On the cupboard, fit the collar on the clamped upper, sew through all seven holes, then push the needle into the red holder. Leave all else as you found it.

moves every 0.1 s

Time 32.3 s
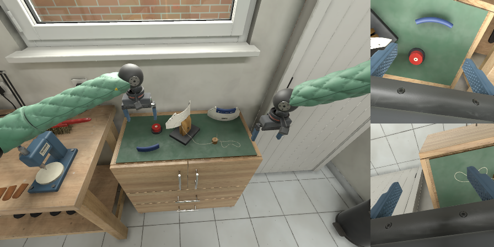C545 R591645369500600500400500491110e662504308 L448629385500600500400500491110e345595316

R499498499 L499499499
B500498501
B499492503
B499484506
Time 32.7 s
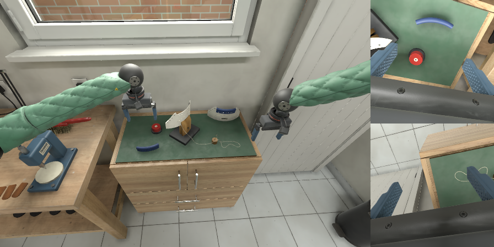C545 R591644369500600500400500491110e663504307 L449629386500600500400500491110e346595316

B498476509
B497468512
B497462514
B497458515
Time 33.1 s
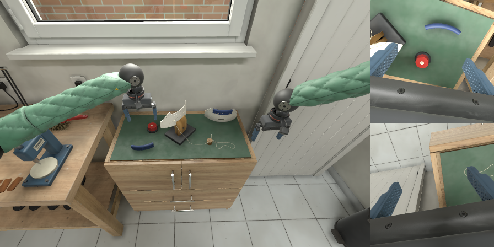C545 R591644370500600500400500491110e661504307 L449629386500600500400500491110e344595317

B497453517
B497449519
B496446520
B496446520
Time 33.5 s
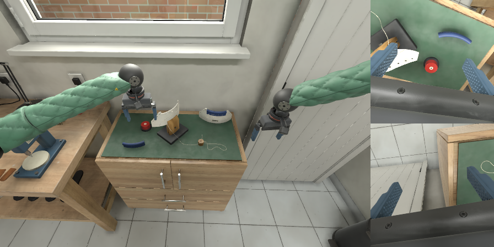C545 R591645370500600500400500491110e660504306 L448629386500600500400500491110e343595317

L500498498 B496447520
B496448519
B497450518
B497455517
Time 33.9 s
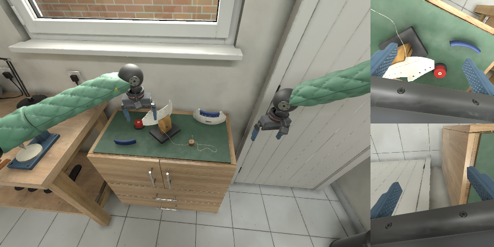C545 R591644370500600500400499491110e662504308 L448629386500600500400500491110e344595316

B497461514
B497467512
B498473510
B499480507
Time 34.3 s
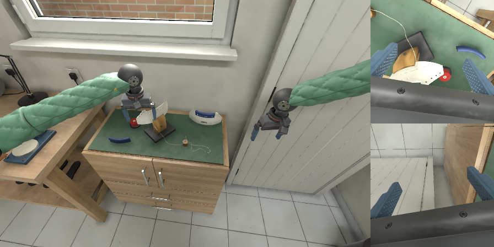C545 R590644370500600500400500491110e660504308 L447629385500600500400500491110e343595316

B499488504
hold
R499498498
hold
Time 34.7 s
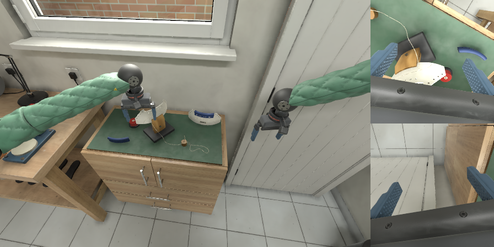C545 R590644369500600500400500491110e662504308 L448629385500600500400500491110e344595315

hold
hold
R501499499
hold
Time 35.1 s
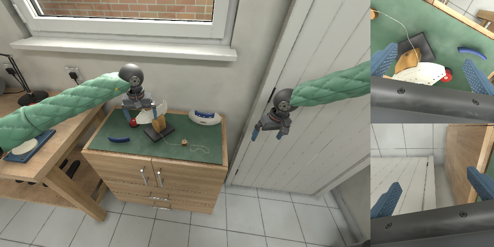C545 R591645369500600500400499491110e662504308 L448629385500600500400500491110e345595316

L500499498500500499500
L502500497499499497500e502500502
L506500496498499495500e502500502
L509499495498499494500e502500502
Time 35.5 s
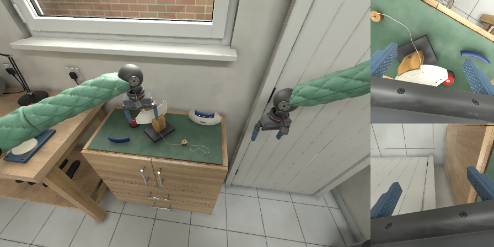C545 R591644369500600500400500491110e662504308 L451629385505600498401505490110e345595316

L512499493497498493500e501498502
L515499492496498491500e501498502
L517499492496497489500e500498501
L519497491495496488500e499497501
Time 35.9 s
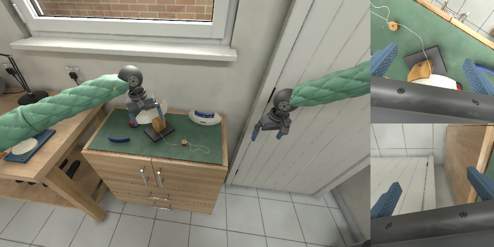C545 R591645369500600500400500491110e662504308 L458629382519598492403518485110e344593315

L521495489493495486500e499496501
L524493489492493485500e499496501
L525491489491492484500e500496501
L526487489490491483500e500496501
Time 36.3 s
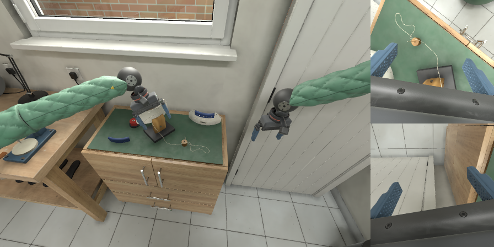C545 R591645369500600500400500491110e662504308 L469627377542589484412537471110e342591315

L526484491489490482500e499495501
L526481493488488481500e498495500
L525478495486486481500e498495500
L524475497484485481500e498494500
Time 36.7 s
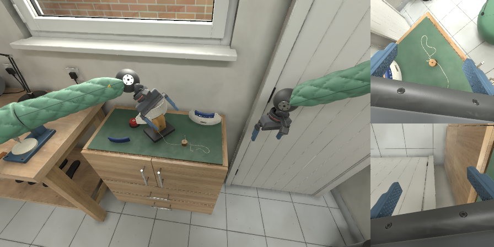C545 R591644369500600500400500491110e662504308 L481618375568570479432551447110e340587314

L522472502483483480500e499495500
L520469507482481480500e497494499
L516468513480479480500e497494499
L511467519478478481500e497493499
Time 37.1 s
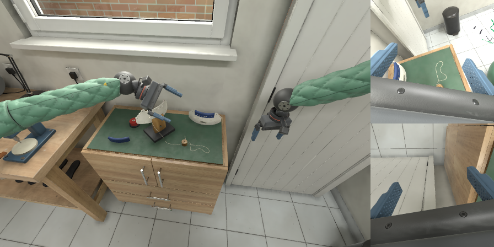C545 R591644369500600500400500491110e662504308 L489605380590541487467546417110e337582313

L506470525477477482500e497495498
L501473531476475482500e497496498
L494477536475474483500e496496497
L487483540474473484500e496495497
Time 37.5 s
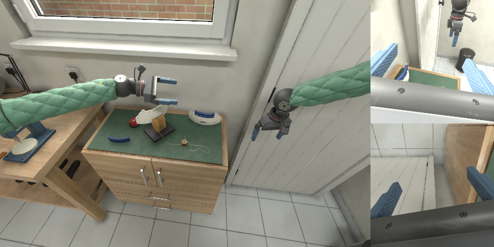C545 R591644369500600500400500491110e662504308 L489594395598515514512512401110e335578311

L480488542473472485500e497496497
L474496543472472486500e497497497
L468505543472471487500e498496498
L462512542471470488500
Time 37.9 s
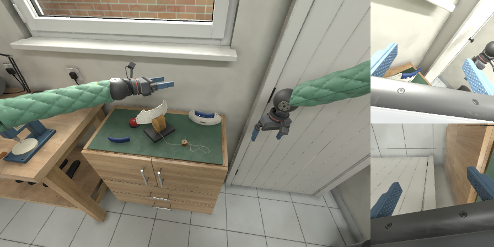C545 R591645369500600500400500491110e662504308 L477595415586510550550465421110e332575308

L457520538471470489500e497493498
L454527532471471491500e497494498
L451533525471470492500e498496498
L449538516471471493500e498494498
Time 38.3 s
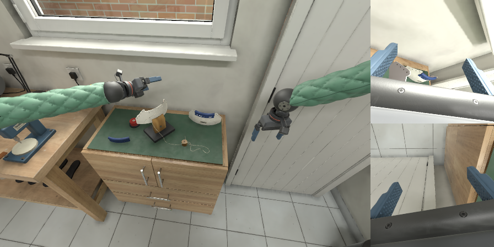C545 R591645369500600500400500491110e663504308 L456608428560528575567432472110e329571305

L448542508471471494500
L448544501472472496500
L449542494473473497500
L450541488473475497500
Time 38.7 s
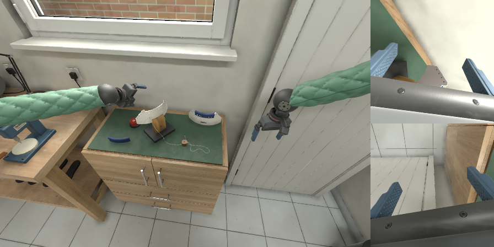C545 R591645369500600500400500491110e663504308 L434628428530558576561427531110e327568302

L453538484474477498500
L454534481476478498500
L459529478478480499500
L463526475478481499500e500495501
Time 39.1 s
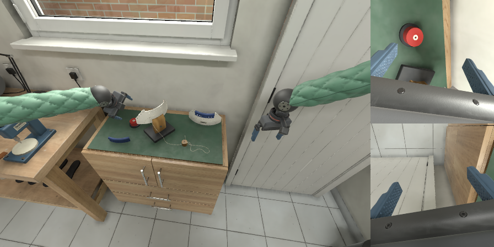C545 R591645370500600500400500491110e663504308 L414643419510582556542445572110e325565299

L468521474479483499500e501492503
L472518473481485499500e501496502
L476514473482486499500e501497502
L478512472483487499500e502498503
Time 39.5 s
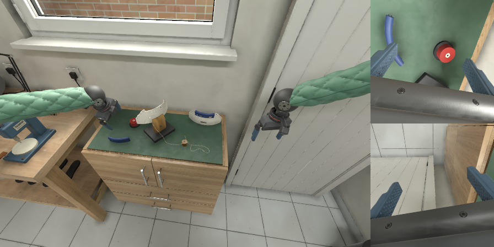C545 R591644370500600500400500491110e663504308 L402651408502595531521469593110e323562297

L481509474485489500500e502499503
L484506477486490500500e501499502
L487505478487491499500e503499505
L490503480489493499500
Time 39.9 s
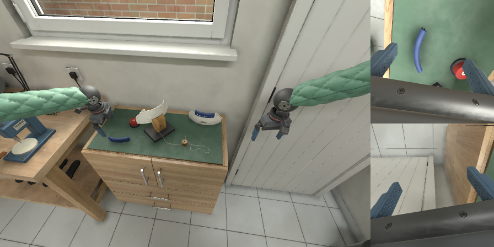C545 R591644370500600500400500491110e663504308 L396654399500599513508487599110e322560296

L493501484491494500500
L494500486493495500500
L495500489494497500500
L496500492496498499500
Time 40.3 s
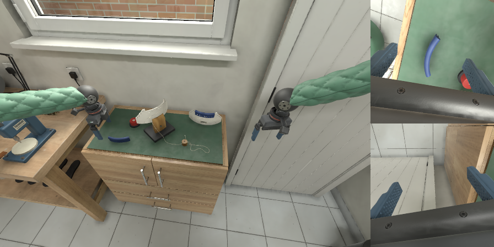C545 R591644370500600500400500491110e663504308 L393655392500600501500499600110e321560295

L498499496498499500500
L499499498499499500500
hold
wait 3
L500498498
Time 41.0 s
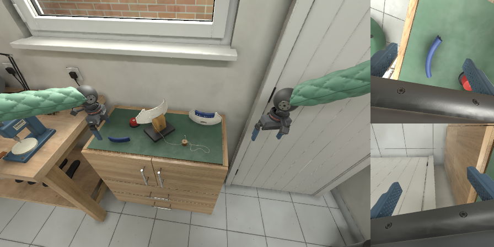C545 R591644370500600500400500491110e663504307 L393655392500600500499500600110e321560294

L500497498
L500497498
hold
hold
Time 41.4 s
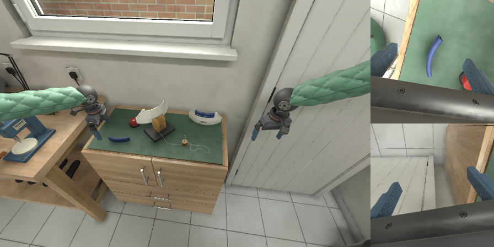C545 R591644370500600500400500491110e663504307 L393655391500600500499500600110e321560294

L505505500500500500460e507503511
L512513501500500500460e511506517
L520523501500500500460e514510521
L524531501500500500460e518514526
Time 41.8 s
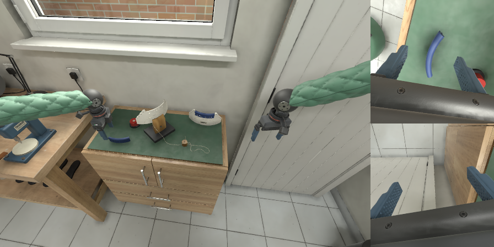C545 R591645370500600500400500491110e663504308 L397660392500600500499500600078e324563299

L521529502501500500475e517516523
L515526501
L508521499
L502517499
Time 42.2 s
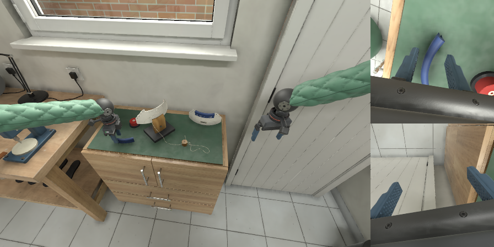C545 R591645369500600500400500491110e663504307 L405672393500600500499500600045e328568304

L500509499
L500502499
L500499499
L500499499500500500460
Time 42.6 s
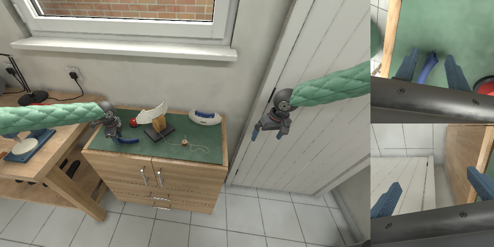C545 R591644369500600500400500491110e663504308 L405676393500600500499500600045e329569305

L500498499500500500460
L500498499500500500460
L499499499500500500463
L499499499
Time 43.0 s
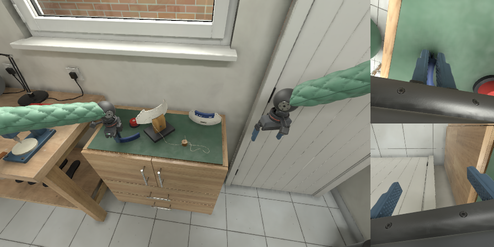C545 R591644369500600500400500491110e663504308 L405676393500600500499500600014e329569305

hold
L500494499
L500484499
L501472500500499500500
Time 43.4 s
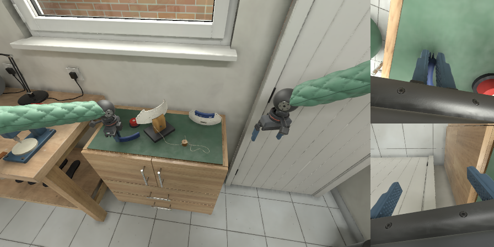C545 R591644369500600500400500491110e663504308 L405675393500600500499500600013e328568304

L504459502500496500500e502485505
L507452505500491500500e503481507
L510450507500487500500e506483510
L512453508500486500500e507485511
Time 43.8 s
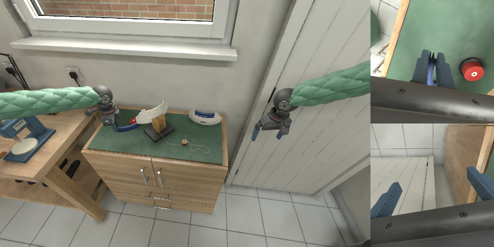C545 R591644369500600500400500491110e663504308 L407657395500600500489500599014e328560305

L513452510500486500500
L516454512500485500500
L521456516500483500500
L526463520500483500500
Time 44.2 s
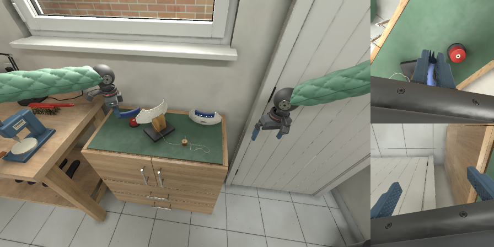C545 R591644370500600500400500491110e663504307 L414636400500600500467500594013e331553310

L530472524500486500500e527490532
Re495500509 L534481527500487500500e533493536
L536489529500488500500e536499537
Re497505505 L537495528500489500500e538504536
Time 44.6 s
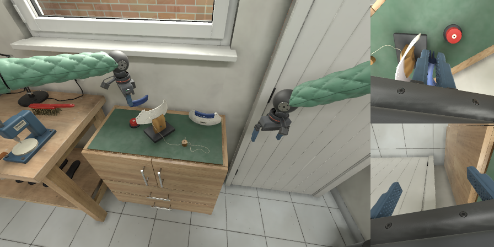C545 R591646369500600499400500491110e662504308 L430627413499600499445500583013e343551323

L537494529501490499500e540502535
L531500524501491500500e537505530
L523497519501493500500
L513498510
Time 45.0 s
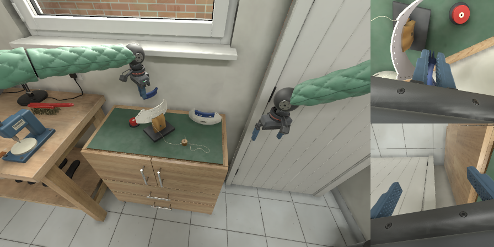C545 R591644369500600500400500491110e662503306 L444624425499600500434500575013e356548334

L505498503501499499500
hold
hold
hold
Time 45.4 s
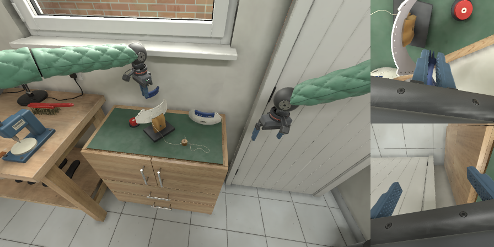C545 R591643369500600500400500491110e662503307 L445624426500600500433500574013e358549335

L505499494500500501500
L512498488501500502500
L520498480503500502500
L525498474503499502500
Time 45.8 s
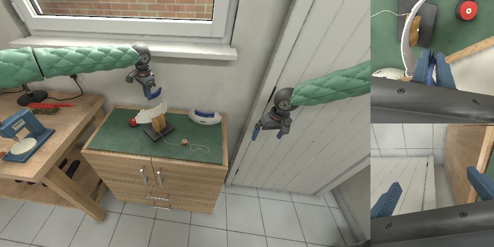C545 R591644369500600500400500491110e662503306 L451624421498600503433497574013e358548335

L524500474503499503500
L520503479503500502500e513500509
L511509488501500501500
L504512494
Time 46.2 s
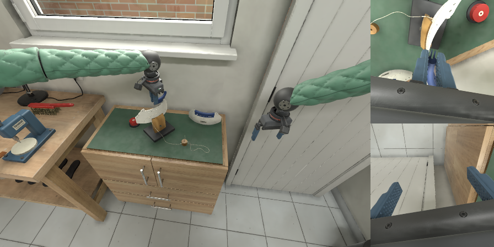C545 R591643369500600500400500491110e662503307 L459626413494600507432491573014e361547337

L501509497
hold
hold
L501500497
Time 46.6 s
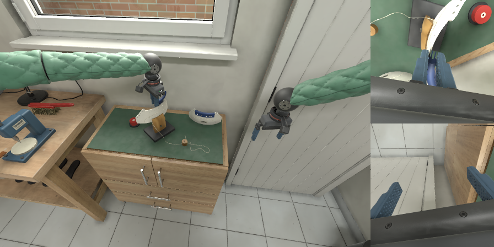C545 R591644369500600500400500491110e663503307 L460628413494600507432491572014e361548337

hold
L501502498
L501505498499503499500
L501506498
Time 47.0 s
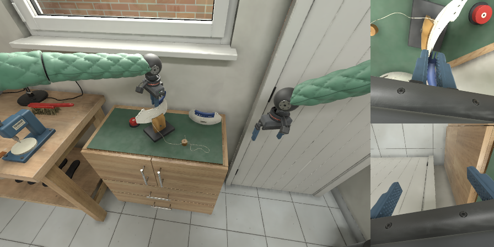C545 R591643369500600500400500491110e663504307 L460629413494600507432491573015e361549337

L501506498
L502506498
L502506497499502499500
L499498498500500500500
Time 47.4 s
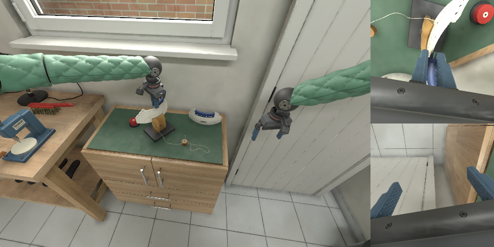C545 R591644369500600500400500491110e663504307 L460632413494600507432491573015e361550337

L501496497499501499500
L501497498
hold
hold
hold
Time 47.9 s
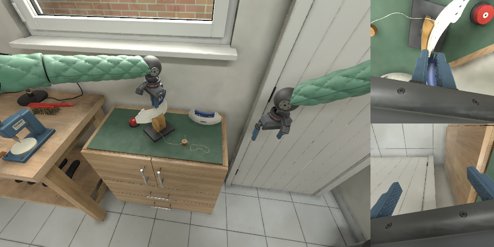C545 R591643369500600500400500491110e663503307 L459631413494600507432491573014e361550337

L502493498499503499500
L501487499
L500479500
L497474499499502500500
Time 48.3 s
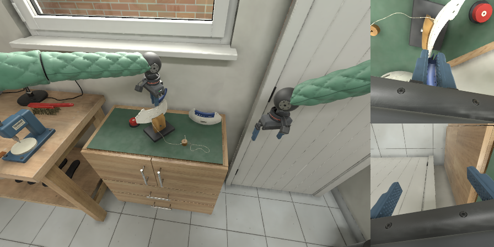C545 R591644369500600500400500491110e663503306 L460626413495600506433492574014e360548337

L490475496498504499500
L480480494498506498500e489496492
L468490489496511498500e480499485
L458498485495514497500e476504481
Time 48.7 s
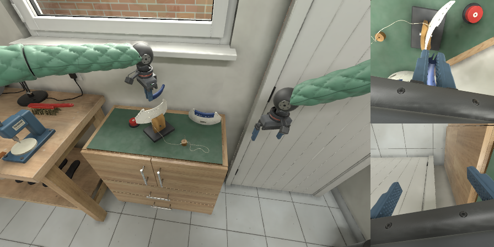C545 R590644369500600500400499491110e662503307 L454619411497600504439495579013e353545332

L453502483494516497500
L454501483494516497500
L455501483494516497500
L455503483493516497500e479505479
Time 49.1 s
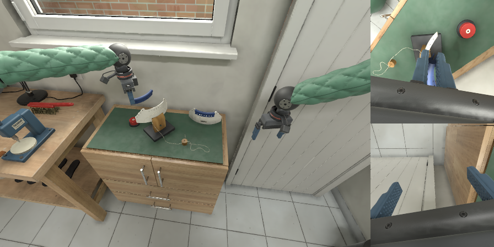C545 R591642369500600500400500491110e663503306 L435619404501600495460505591013e340547319

L456507483493516497500
L458512484494516497500
R499499499 L460521485496513498500
L464526486497508499500
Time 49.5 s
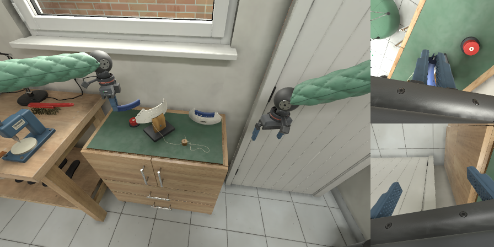C545 R591643369500600500400500491110e663504307 L414626397504599485485516598013e331551309

L470532488498505499500e493513491
L473538490498504499500e495514493
L477539492499504500500e499517498
L478542491499503500500e498519496
